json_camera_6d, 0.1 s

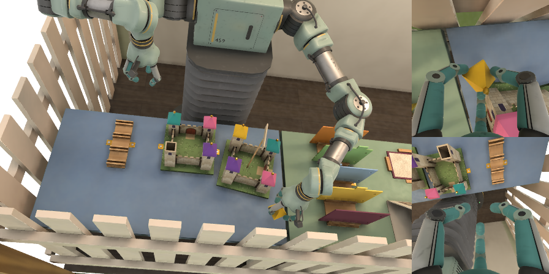R -192 -193 998, -11 48 87, -73 -63 25, 43, tips 0 -30 147, 25 15 146, -26 15 146. L 254 255 1095, -34 53 78, -87 14 -47, 49, tips 0 29 145, 30 -16 146, -30 -15 146. Base. Camera 1129, 11 -48 -87
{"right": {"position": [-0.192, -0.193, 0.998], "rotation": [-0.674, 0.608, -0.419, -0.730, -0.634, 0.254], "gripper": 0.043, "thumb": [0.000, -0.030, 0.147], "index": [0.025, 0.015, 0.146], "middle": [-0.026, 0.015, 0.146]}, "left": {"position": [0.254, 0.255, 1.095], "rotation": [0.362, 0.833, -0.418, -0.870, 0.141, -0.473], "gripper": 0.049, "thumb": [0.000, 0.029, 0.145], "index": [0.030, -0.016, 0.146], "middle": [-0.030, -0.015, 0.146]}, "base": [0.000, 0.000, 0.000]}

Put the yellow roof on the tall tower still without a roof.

{"right": {"position": [-0.193, -0.193, 0.998], "rotation": [-0.674, 0.608, -0.419, -0.730, -0.634, 0.255], "gripper": 0.044, "thumb": [0.000, -0.030, 0.147], "index": [0.026, 0.015, 0.146], "middle": [-0.026, 0.015, 0.146]}, "left": {"position": [0.244, 0.218, 1.034], "rotation": [0.332, 0.845, -0.419, -0.882, 0.120, -0.456], "gripper": 0.034, "thumb": [0.000, 0.029, 0.145], "index": [0.025, -0.015, 0.145], "middle": [-0.025, -0.015, 0.145]}, "base": [0.000, 0.000, 0.000]}
